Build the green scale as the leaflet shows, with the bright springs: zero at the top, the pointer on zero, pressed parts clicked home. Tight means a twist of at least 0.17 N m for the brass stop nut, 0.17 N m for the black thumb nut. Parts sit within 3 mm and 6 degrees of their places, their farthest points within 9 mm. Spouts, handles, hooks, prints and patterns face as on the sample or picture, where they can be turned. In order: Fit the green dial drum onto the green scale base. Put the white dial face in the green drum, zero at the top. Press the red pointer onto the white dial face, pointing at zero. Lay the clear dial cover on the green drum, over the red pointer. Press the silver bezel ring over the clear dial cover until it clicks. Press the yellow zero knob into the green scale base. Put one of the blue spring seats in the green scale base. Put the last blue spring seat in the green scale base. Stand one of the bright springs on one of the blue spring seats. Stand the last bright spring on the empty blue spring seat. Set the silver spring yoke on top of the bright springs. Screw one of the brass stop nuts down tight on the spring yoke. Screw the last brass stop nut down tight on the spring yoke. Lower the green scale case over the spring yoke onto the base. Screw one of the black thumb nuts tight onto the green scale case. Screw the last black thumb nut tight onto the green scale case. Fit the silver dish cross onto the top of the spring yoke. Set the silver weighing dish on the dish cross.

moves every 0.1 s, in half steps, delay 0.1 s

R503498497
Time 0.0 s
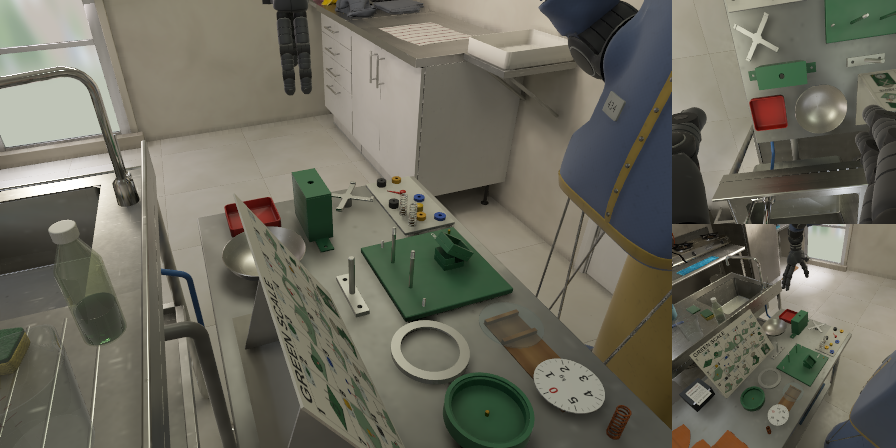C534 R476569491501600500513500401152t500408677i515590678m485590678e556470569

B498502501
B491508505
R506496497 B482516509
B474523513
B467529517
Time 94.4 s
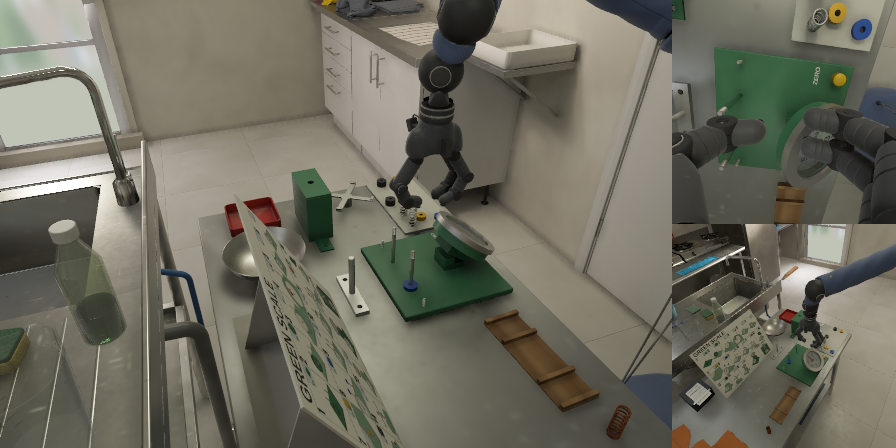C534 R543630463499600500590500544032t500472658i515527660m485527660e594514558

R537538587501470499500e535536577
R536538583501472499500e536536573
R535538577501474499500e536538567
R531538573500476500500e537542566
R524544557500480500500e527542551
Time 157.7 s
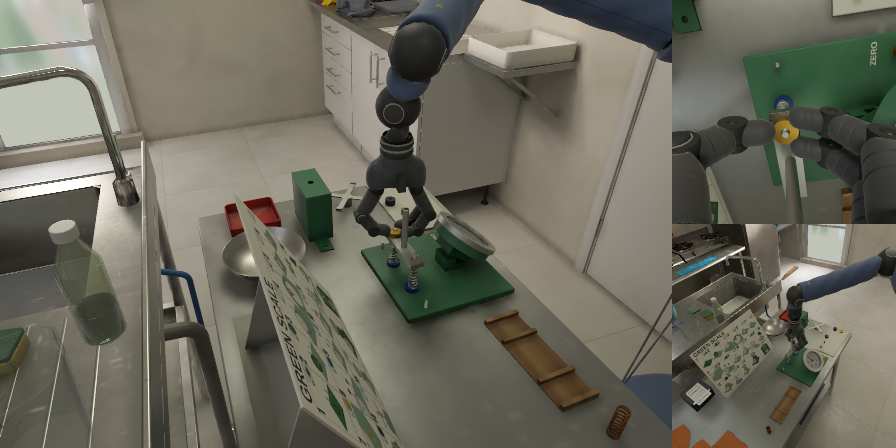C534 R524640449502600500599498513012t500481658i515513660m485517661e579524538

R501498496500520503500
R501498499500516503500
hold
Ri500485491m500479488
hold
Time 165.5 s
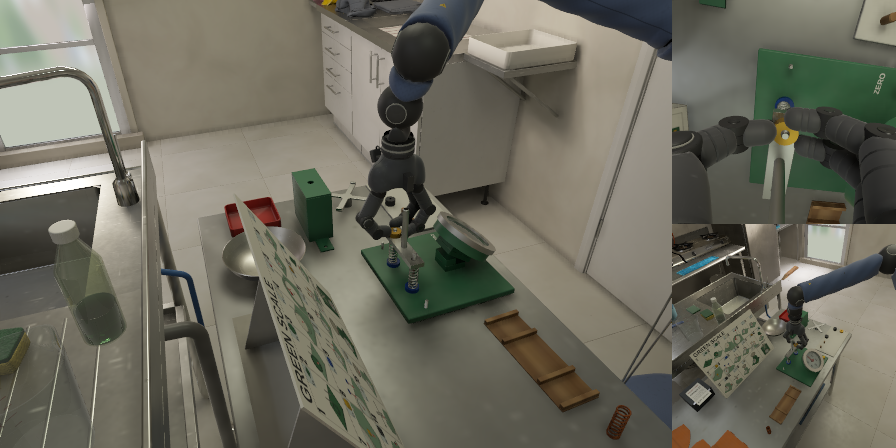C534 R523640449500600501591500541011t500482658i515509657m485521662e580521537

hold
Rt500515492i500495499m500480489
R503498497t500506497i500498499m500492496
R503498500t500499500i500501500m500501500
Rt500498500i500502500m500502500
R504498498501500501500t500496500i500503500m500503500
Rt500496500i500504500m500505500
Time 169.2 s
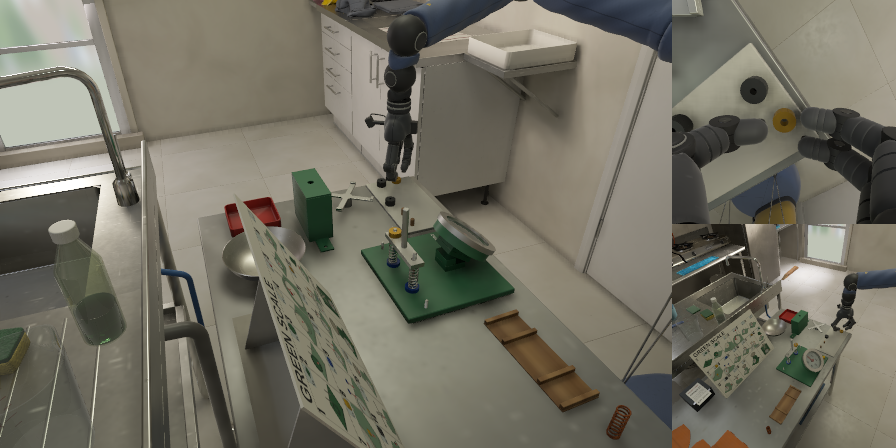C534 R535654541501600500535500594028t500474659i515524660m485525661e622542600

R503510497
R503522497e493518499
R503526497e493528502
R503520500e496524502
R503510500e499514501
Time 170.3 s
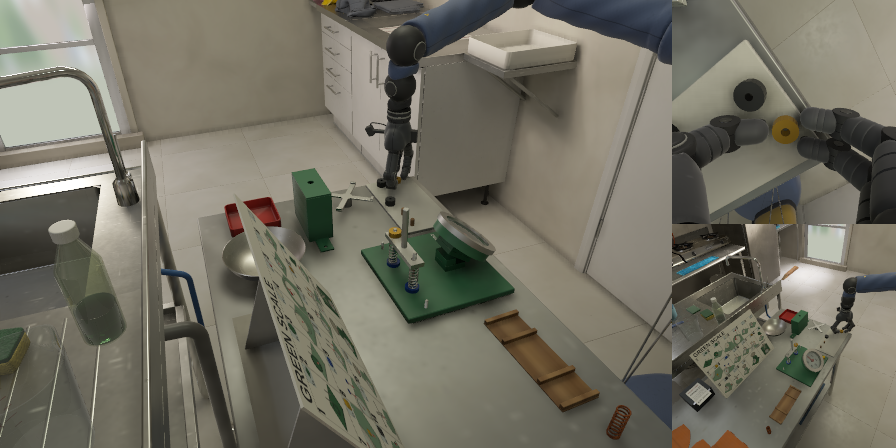C534 R535660540500600500535500594022t500477659i515522660m485522660e621547601

Rt500504500i500495500m500495500
Ri500495500m500495500
Rt500503500
Rt500498500i500495500m500501500
Rt500500499i500500499m500500499
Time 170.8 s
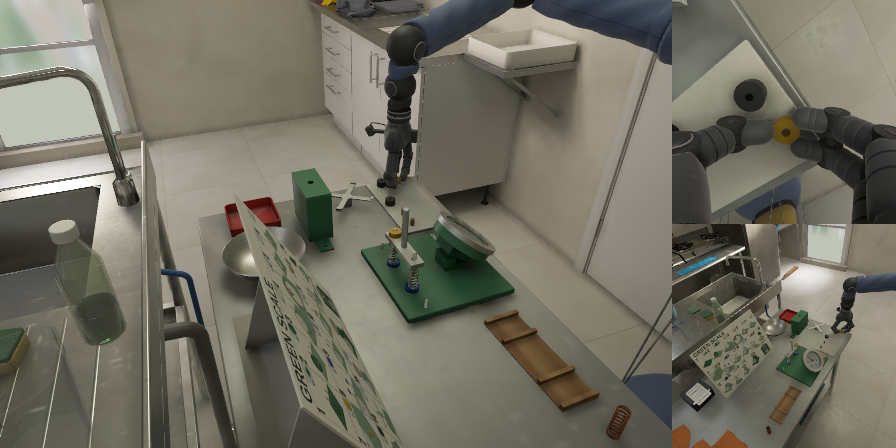C534 R535660540500600500535500594015t500479659i515516660m485517660e621547601

Rt500502498i500499499m500498499
hold
R501494499t500503499
R503478497
R503460494500502500500i500499500
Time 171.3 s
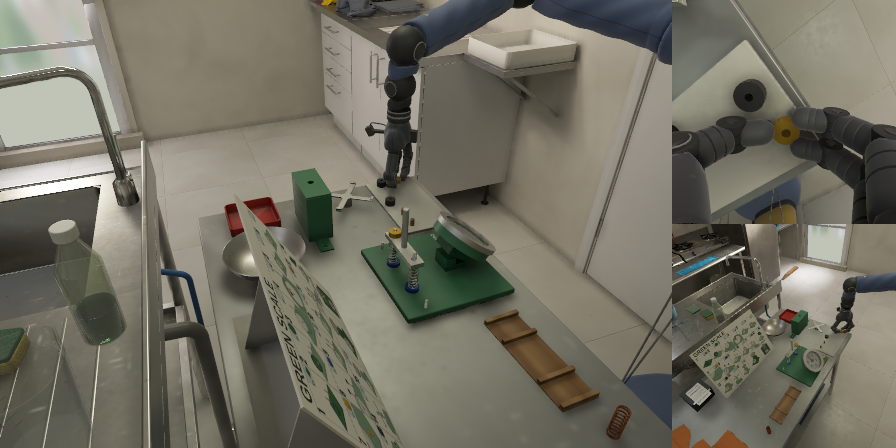C534 R535659540501600500535500594014t500480658i515516659m485517660e621546601

R502446480500504500500t500502500i500498500m500497499
R502440462500506500500
R501446442501508501500
R500456425500508500500e466464464
R500462414501508499500e456458453
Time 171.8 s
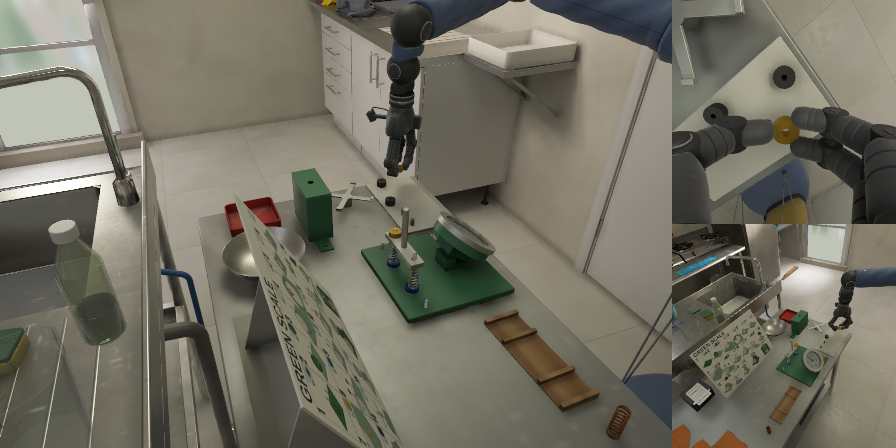C534 R534646528500600500540500591014t500480658i515516660m485517660e617540596

R499460405500510500500e455460449
R501460404499512499500
R501458404499512499500
R502460402500512500500
R502460402500512500500e459468441
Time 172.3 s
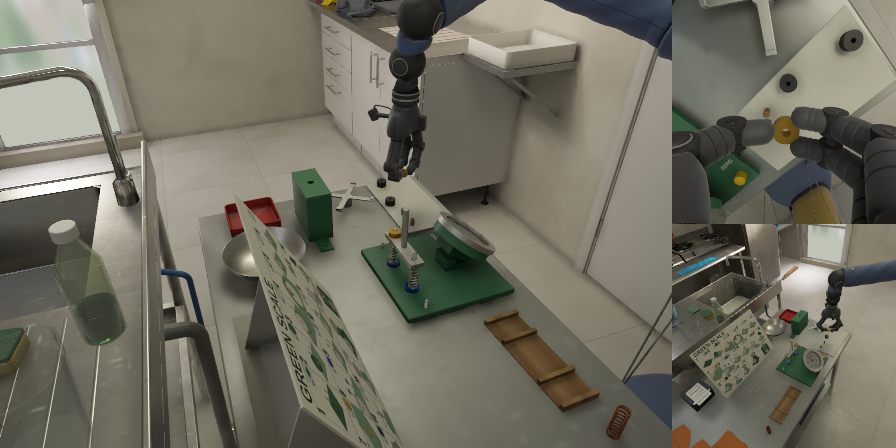C534 R534635502500600501550499586014t500480658i515516660m485517660e605529581

R500460401499514499500e460466440
R499460402497514500500e463466437
R501462404499512501500e469448429
R501458404499512501500e472448426
R501458404500514500500e471462428
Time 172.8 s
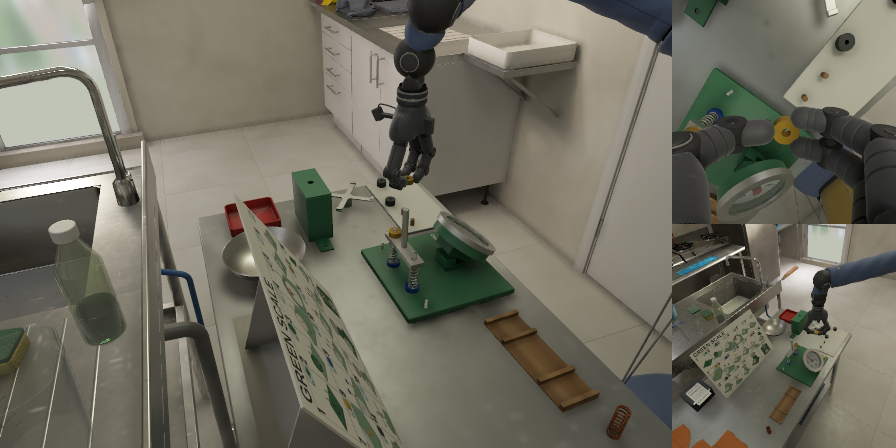C534 R533627478500600501560499580014t500480658i515516660m485517660e596519566

R501460404499514499500e469474429
R499460402499512499500e471476428
R499462402499512501500e477462420
R502464402499512501500e486452414
R500468401499512501500e483466415
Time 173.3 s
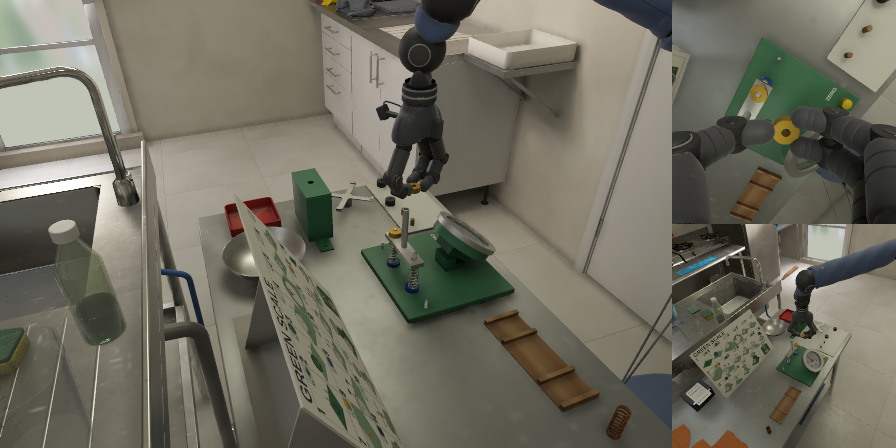C534 R532617451500600501569499572014t500480658i515516660m485517660e589507544

R499488402500510500500e473492419
R500518411500510500500e466514427
R501552433499508501500e466532448
R502572459499508501500e469544469
R503564481497506500500e475542489
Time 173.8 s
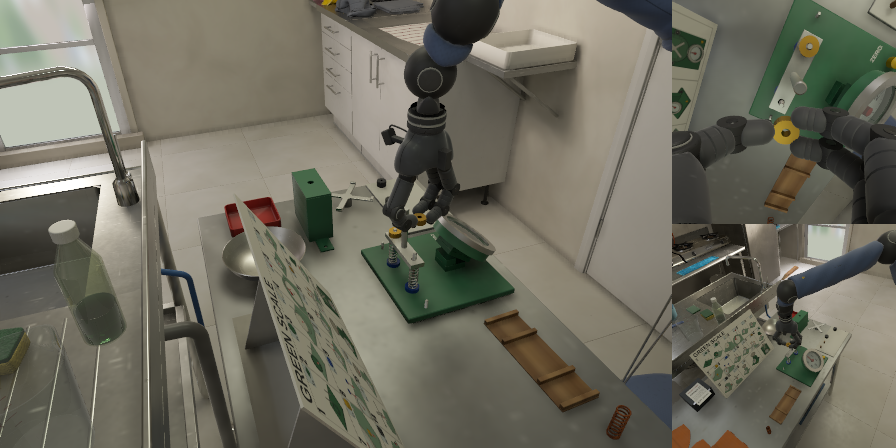C534 R532625428500600501576499565014t500480658i515516660m485517660e581507521

R503544494
R503520500
R503504500
hold
hold
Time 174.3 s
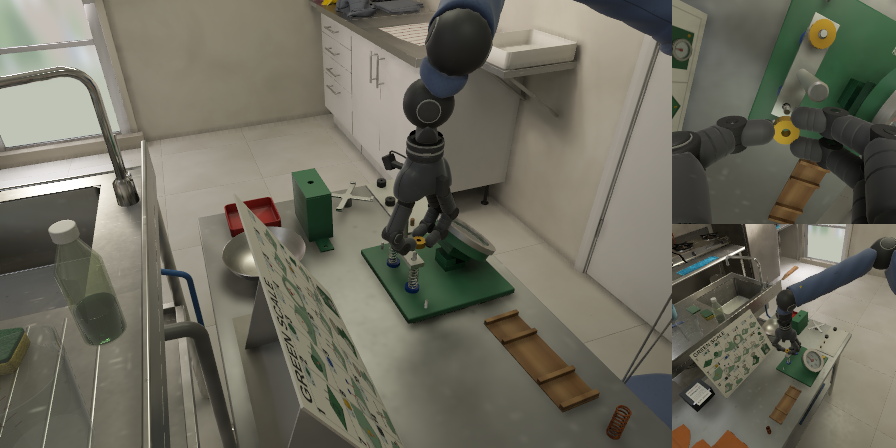C534 R532631427500600500577500564014t500480658i515516660m485517660e579511521

hold
hold
R503498500
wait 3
R499508504501500499500
R496518507
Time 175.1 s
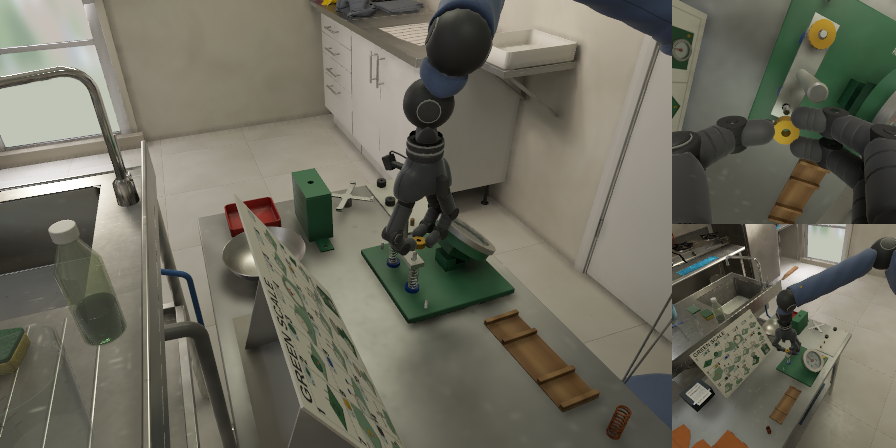C534 R531632428501600500577499564014t500480658i515516660m485517660e579511521

R496522507500500497500
R499520504
R501514501501500499500
R503508500
hold
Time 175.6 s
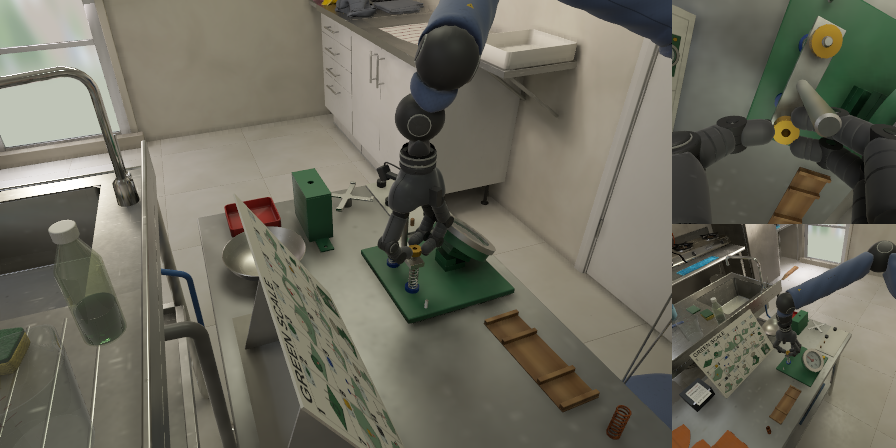C534 R531637429503600501577498564014t500480658i515516660m485517660e577514521

hold
hold
R504500498
R504504498
R501506499
R501504499500506500500
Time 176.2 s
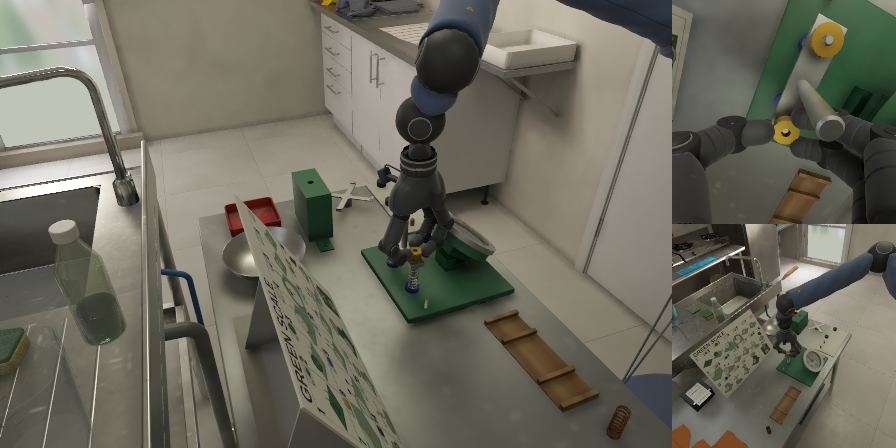C534 R531639429503600501577498564014t500480658i515515660m485517660e577516521

R503500500500538500500
R501498501500570500500e495522512
R501500501500584500500
R501498501501580501500i500498499m500496499
R503498500501552501500
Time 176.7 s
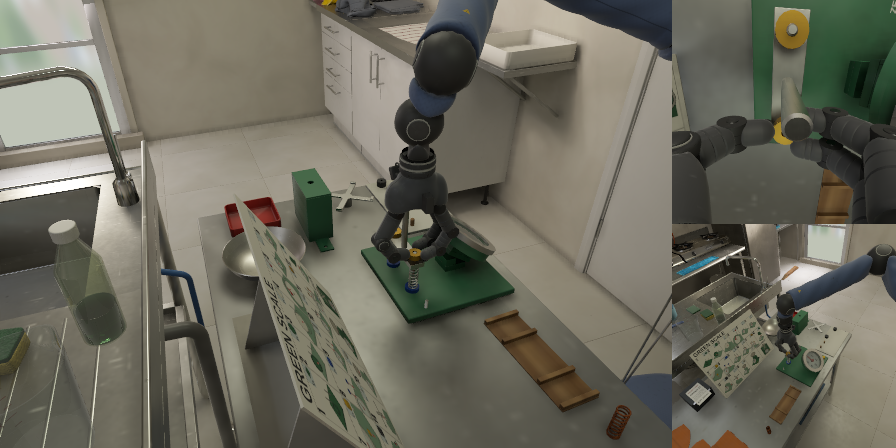C534 R531639429503600500598498517014t500480658i515515660m485517660e576520524

hold
hold
hold
R501500499500500503500t500501500i500499500m500498499
R501500499502498504500t500500499i500499500m500499500
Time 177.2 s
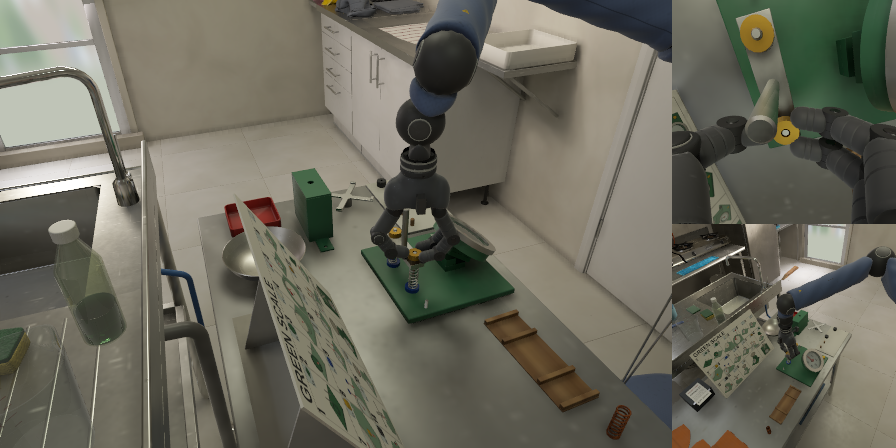C534 R531639429502600500600498503014t500480658i515515660m485517660e575521524

Rt500498500i500502500m500502500
R504500496t500497500i500503500m500502500
R513500482e498498487
R521498476
R515494511m500501500
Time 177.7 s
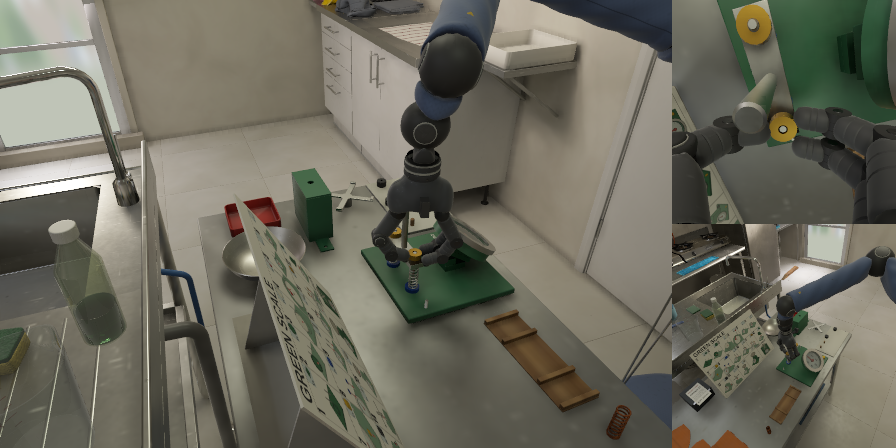C534 R532640427500600500600500503021t500475659i515518660m485519660e575520522

R504496549t500502499
R486496549
R474496517t500505498
R481496467t500503500i500502500
R500498438t500501500e484500446
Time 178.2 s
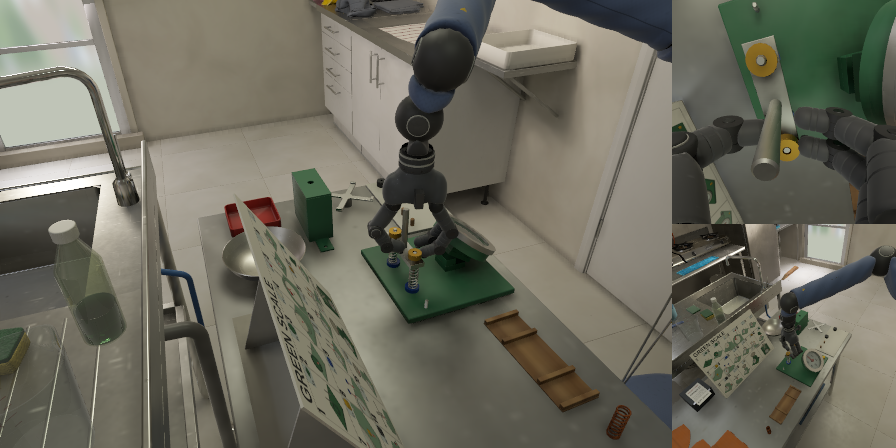C534 R530639433501600500600499504022t500477658i515518660m485526662e576521527

R517500448m500493497e489498461
R529498480e498502496
R521498530i500496499m500499500e507506534
R506496562i500498499e513506557
R487498550t500504499i500499500e508506536
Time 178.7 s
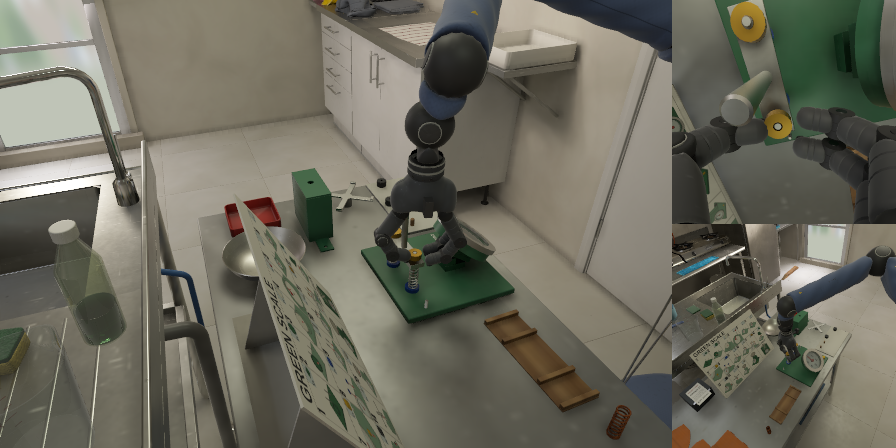C534 R532639430500600501600500504024t500474660i515520660m485520660e576520523

R475498513t500505499
R483498466t500502500
R498498436
R517500448m500493498
R527498482
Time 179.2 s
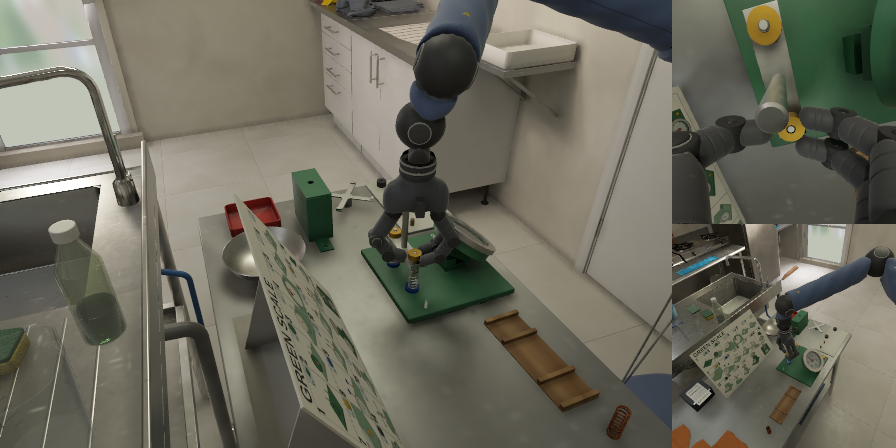C534 R530640427501600501600499504021t500479659i515524661m485521661e575521522

R521496530i500496498m500499499
R507496561i500499499e514502556
R490498550m500501500
R477496514t500505498
R483496466t500501499
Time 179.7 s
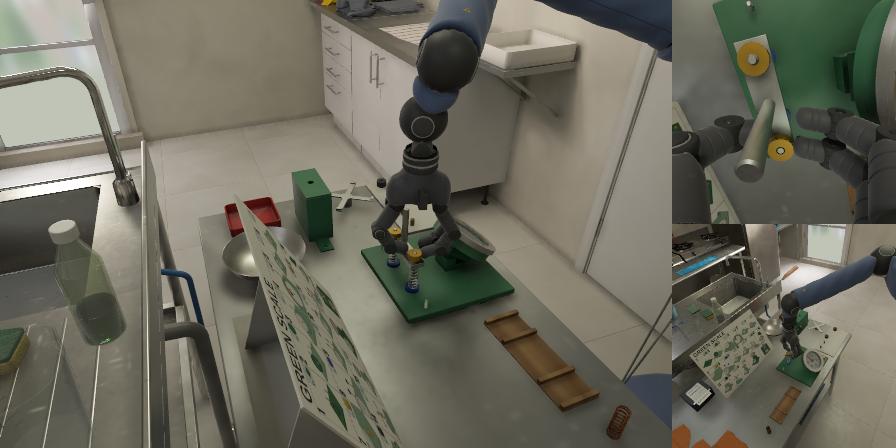C534 R530640434501600500600499504020t500479659i515520660m485523661e576521527

R498498436
R516500450m500493498
R527498482m500497499
R521498530e507502534
R507498561e514502553
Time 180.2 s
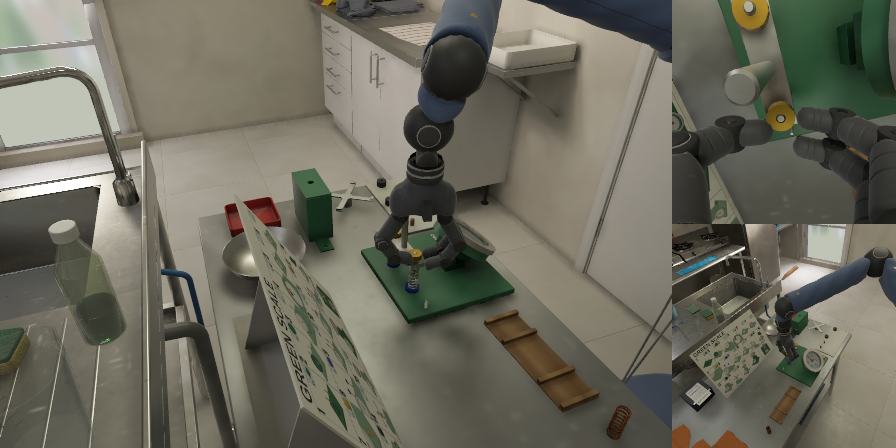C534 R533640426500600500600500504021t500477659i515521660m485520660e575521521

R489498552t500504499e508508536
R475496515t500505499e497508500
R481496467t500501500e488504462
R498498436e484504446
R517500448m500493498e490502464
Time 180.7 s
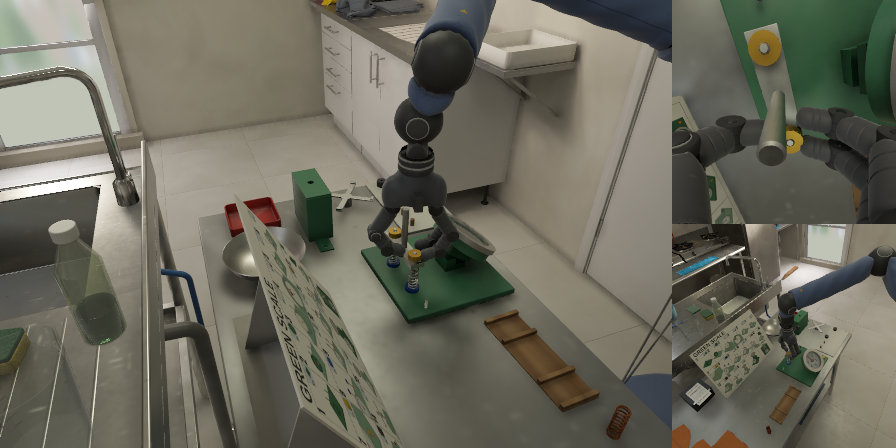C534 R529639430501600500600499504021t500479659i515520660m485524661e576521525

R529498483
R521498530m500499500
R506498559i500499500
R487500550m500501500
R475498515t500505498
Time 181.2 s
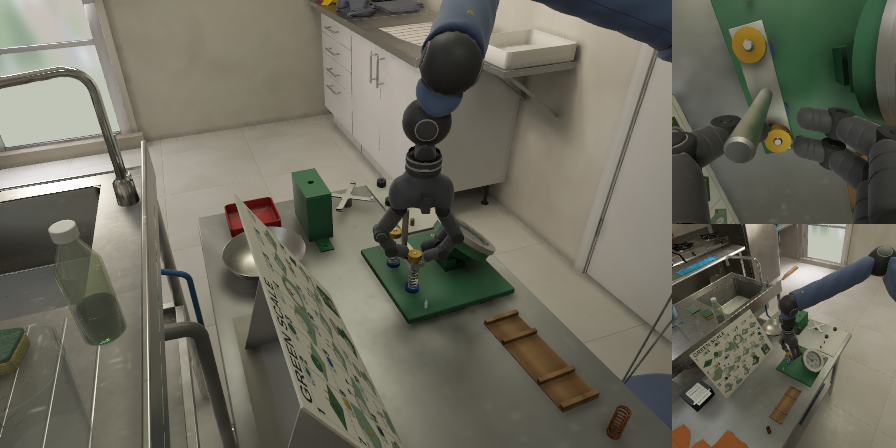C534 R531640434500600500600500504020t500477659i515520660m485520660e576521528

R483496466t500502499
R500498438m500496499e486498444
R519500449t500499500m500492498
R530498481
R521498530i500497499m500499499
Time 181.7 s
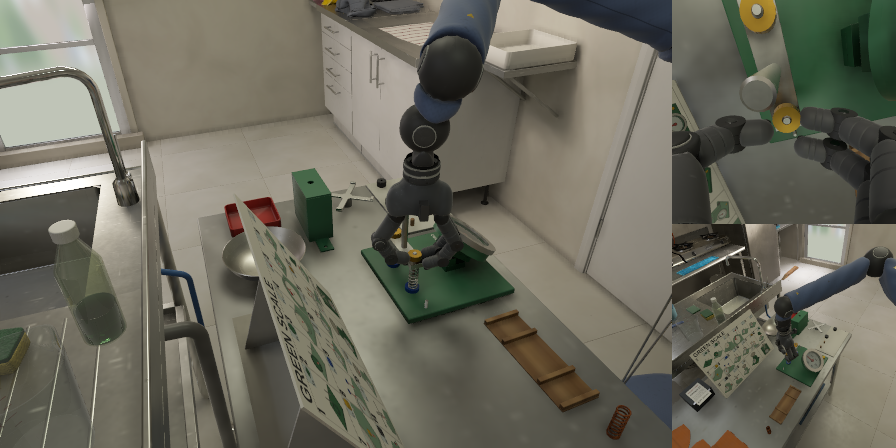C534 R532640426500600501600500503020t500478658i515521660m485520660e575520521

R505496561m500501500
R487498550t500505499m500501500
R475498513t500505499
R483498466t500502500
R497498441e486498447
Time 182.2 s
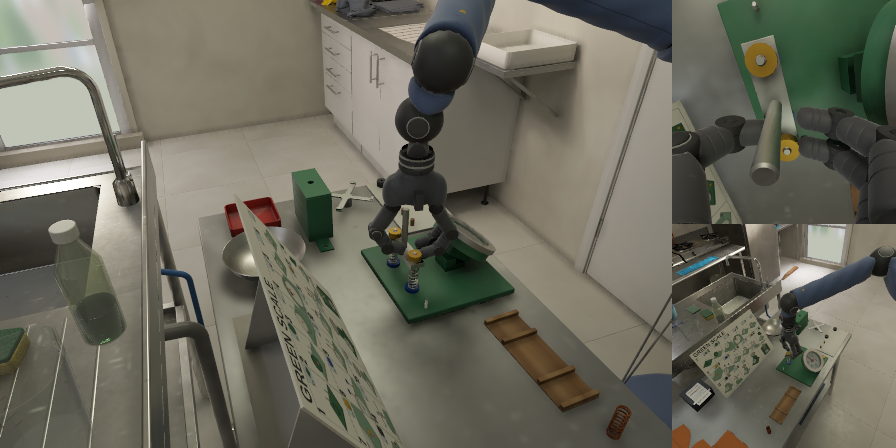C534 R529640433501600500600499504022t500479658i515520660m485526661e576521527

R508500464t500499500m500492498
R510498504m500495499
R507498517m500499500
Ri500497499
Ri500499500
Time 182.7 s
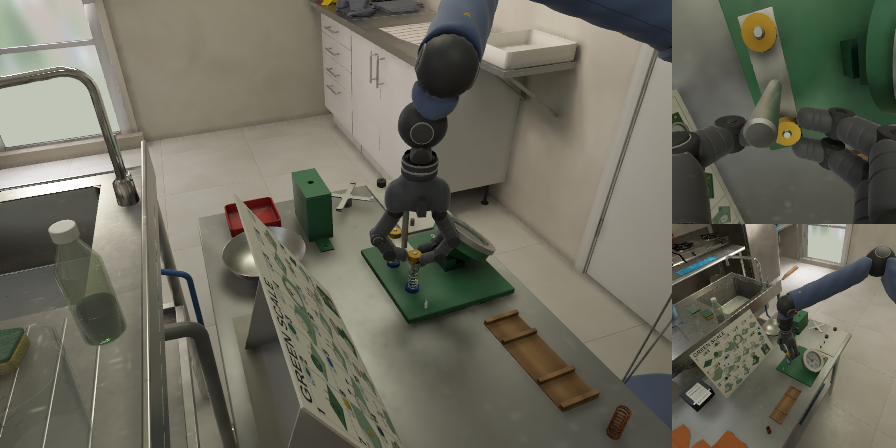C534 R530640429500600500600500504019t500478658i515520660m485519660e575521523

Rm500501500
hold
hold
R515496484
R523496475
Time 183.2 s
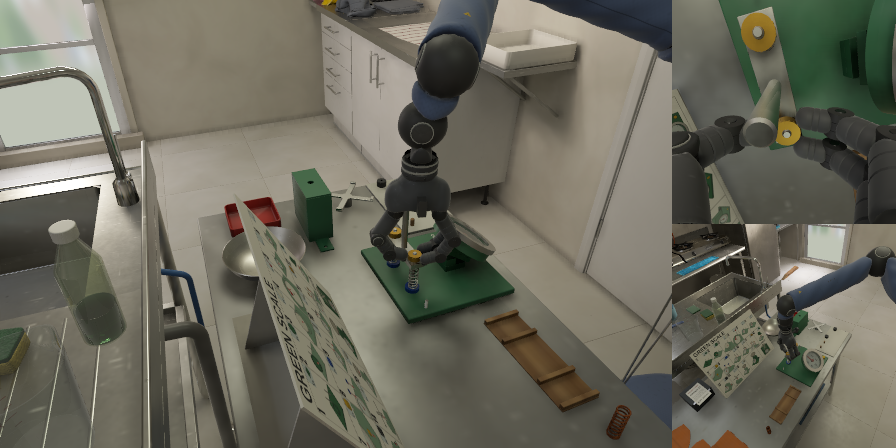C534 R531640428500600500600500503020t500478659i515520660m485520660e575521523

R516498509t500501500
R505498551
R487498550t500505499
R474498517t500506498e499504501
R481498467t500502499e489500461
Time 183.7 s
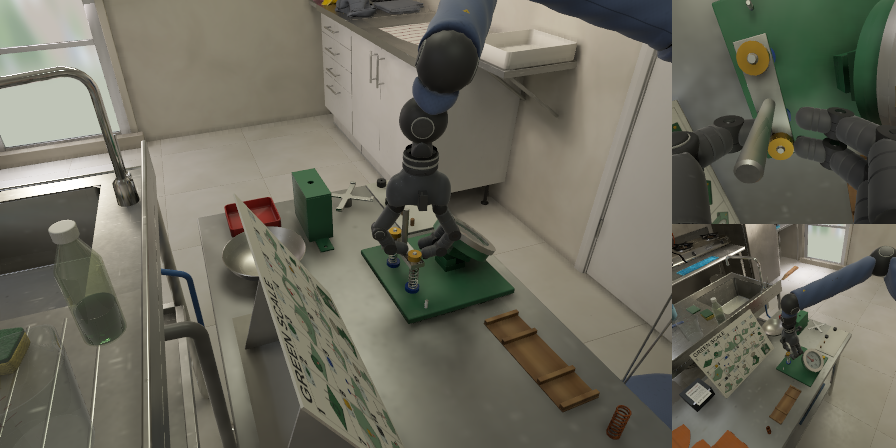C534 R530640434501600500600499504020t500479659i515520660m485524661e576521527

R501498436m500496499e484502446
R519500449t500499500m500492498e490504464
R526498483i500498500e499502499
R520498532m500499500e507504534
R507496561
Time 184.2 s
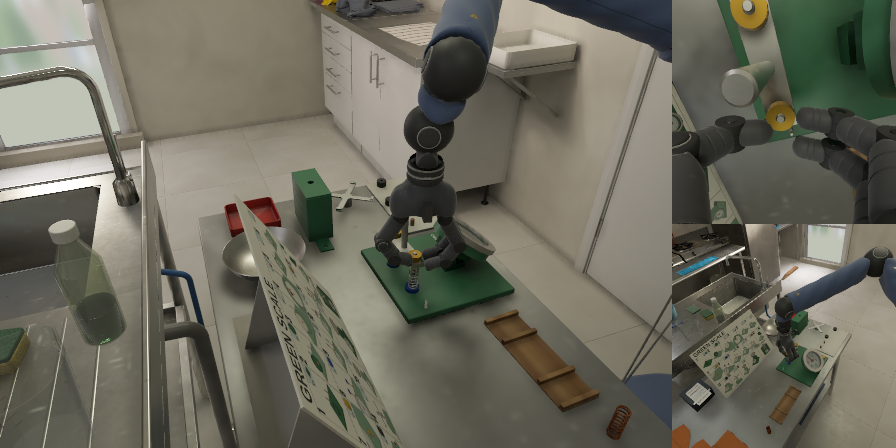C534 R533640428500600501600500504022t500475659i515520660m485519660e575520523

R490498550t500504499
R475498515t500505499
R481498467t500502500m500501500
R498498436m500497499
R517500448m500493498
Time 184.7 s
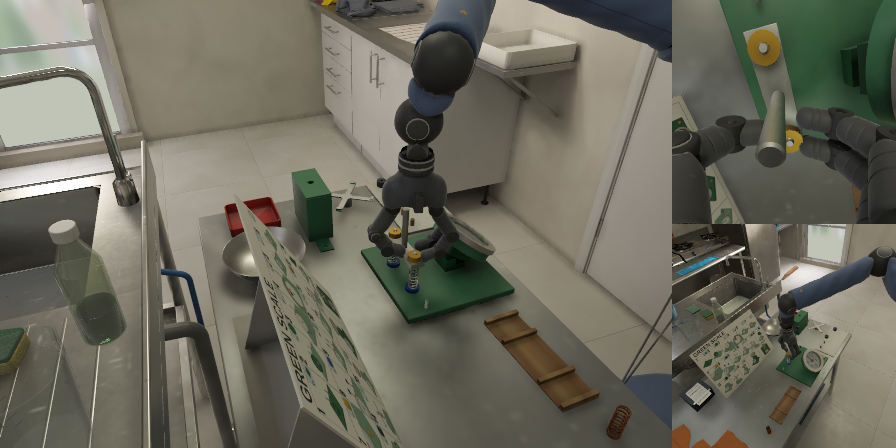C534 R530640428501600501600499504021t500479658i515522661m485522660e575521522

R529498480t500499500m500496499
R521498530i500497499m500499500e509500532
R506496562e516498554
R489498552t500504499
R475498515t500505499
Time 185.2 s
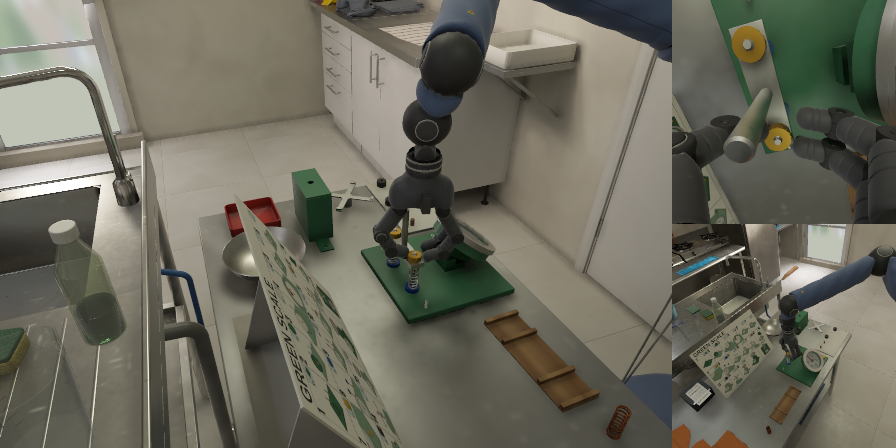C534 R532640433500600500600500504021t500476659i515520660m485519660e576520526

R483498466
R498498436t500501500
R517500448m500493498
R529498480t500499500m500496499
R521498530m500499500
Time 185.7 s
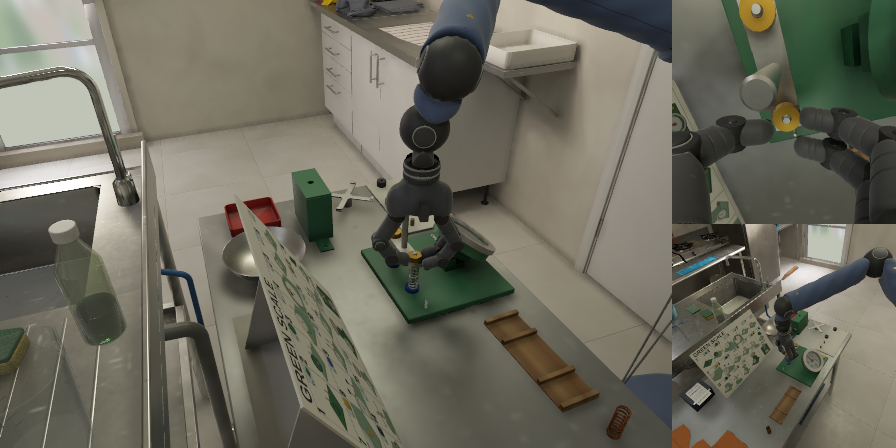C534 R532640425500600501600500503019t500478659i515520660m485520660e575521521

R506496562i500499500e514502556
R489500552t500504498m500501500e509504535
R477498514t500505498e497506500
R483496466t500502500e488504462
R498498436e484504446
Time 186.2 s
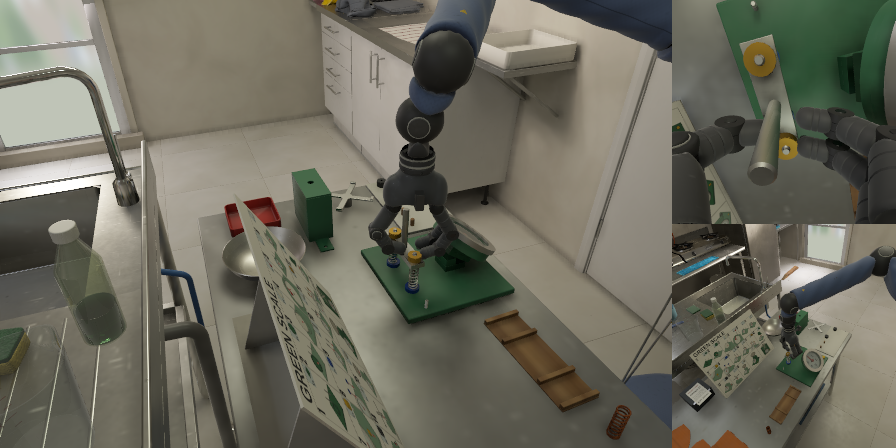C534 R529640431501600500600499504021t500479658i515520660m485526662e576521525

R519500449m500493498e490504464
R527498482t500499500m500496499e499502499
R520498529m500499500e506506535
R507496561e513506555
R489498552t500504499
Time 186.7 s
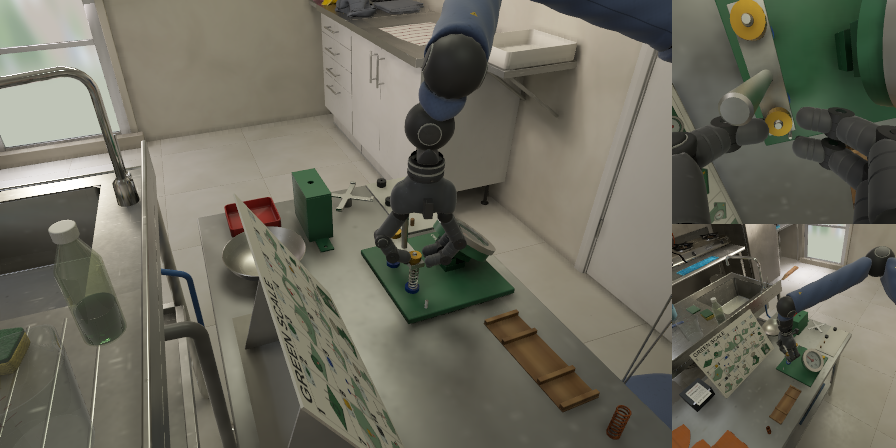C534 R532640429500600500600500504024t500473660i515520660m485519660e575521523

R475498515t500506498
R483498466t500502499
R498498439
R507500463t500499500m500493498
R511498502499498501500
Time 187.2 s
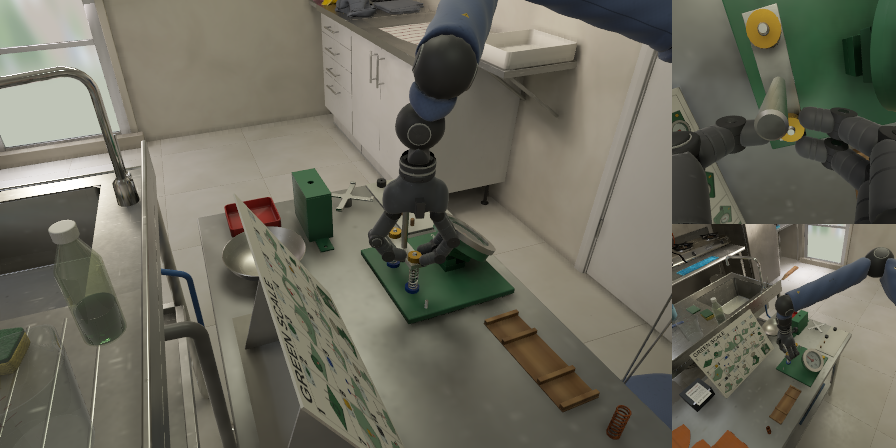C534 R530640428501600501600499504020t500479658i515523661m485521660e575521522

R509498514499486501500m500499500
R505496507500472500500e503492503
R504496498500466500500e501490493
R503496497500466500500
R501496499500466500500
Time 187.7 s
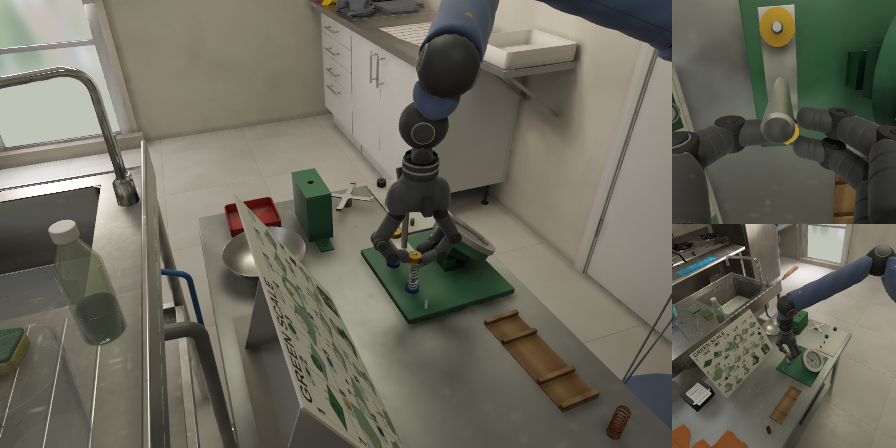C534 R531640429501600500596499528020t500478658i515521660m485520660e576519523

R501496499500466500500
R503498497500466500500t500501501
R503498497500466500500i500496499
R501498499500466500500i500495498
R501498499501468501500i500493497e501492493
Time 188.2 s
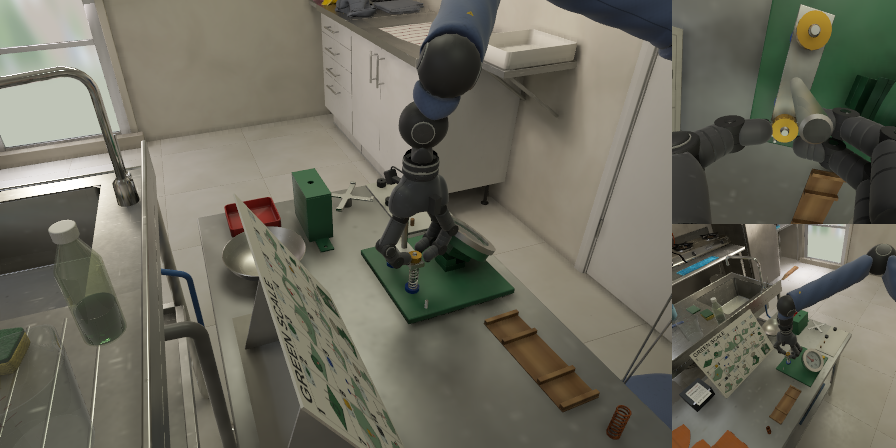C534 R531640429501600500582499557022t500478659i515526662m485520660e576518522

R500498500501478501500t500501499i500491496
R499498499i500489495
Rt500502499i500487495
Rt500502499i500486494
R497498500499500501500t500500499i500492496m500496500
R497498500499502501500i500495497m500495500
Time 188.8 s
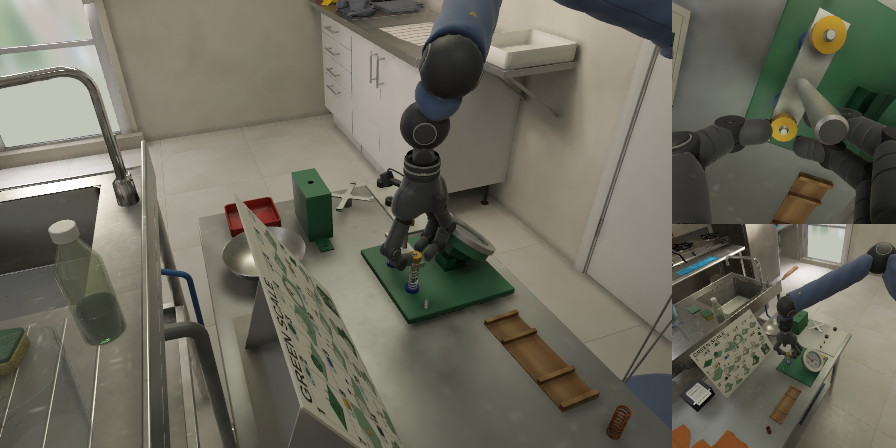C534 R531640429501600501577499564023t500478659i515527662m485519660e576516521

R497498500500504500500i500496498m500495500
R497498500500504500500i500497498m500495500
R500496500500504500500t500499500m500495500
R500496500500506500500t500506497i500491495m500494497
R500498500500510500500t500514493i500485493m500489493
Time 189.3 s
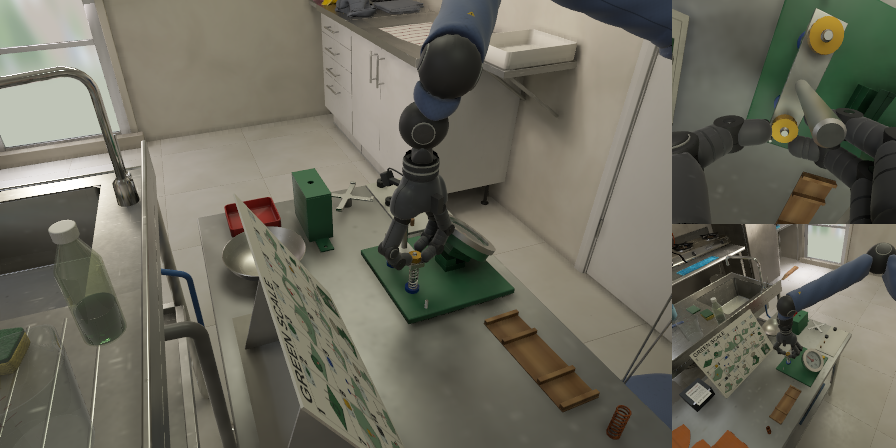C534 R531640429501600501579499561021t500477658i515527662m485515661e576517521

R499498499499520501500t500520489i500480490m500484489
R499496499499530501500t500518490
R499496501500534500500m500482489
R499498501500534500500t500518489i500482491m500481489e497508500
R501498501501534501500i500488495m500479488
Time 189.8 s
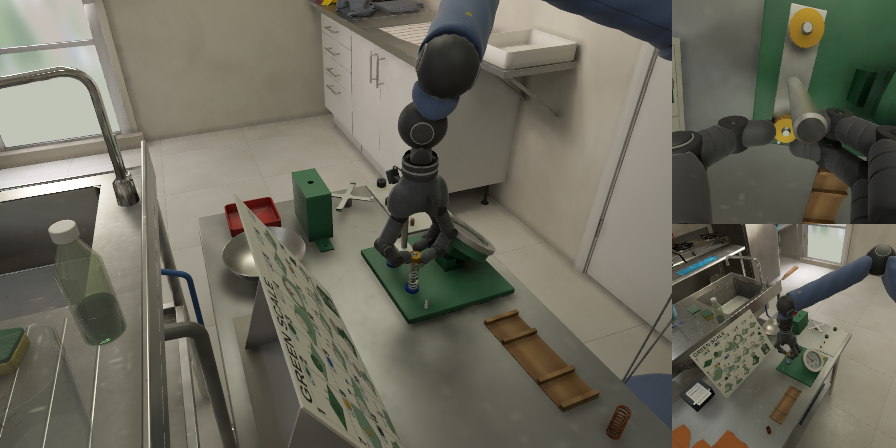C534 R531640429501600500592499539013t500481658i515518657m485516661e576519522

R501498501501534501500
R501498501500528500500
R500498503500518500500
R503498500500496500500
Rm500480488
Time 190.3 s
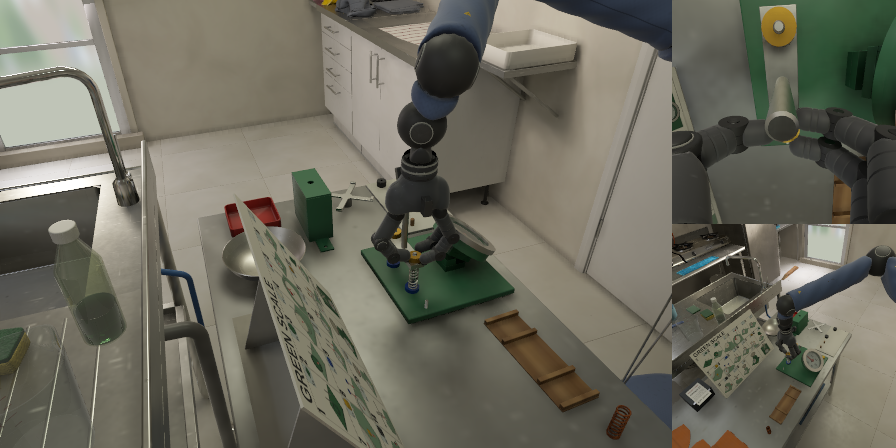C534 R531640429501600500597499523013t500481658i515518658m485516661e575520523

hold
hold
hold
R501498501500512503500
R501498501500522503500m500479487
R501498501501518501500
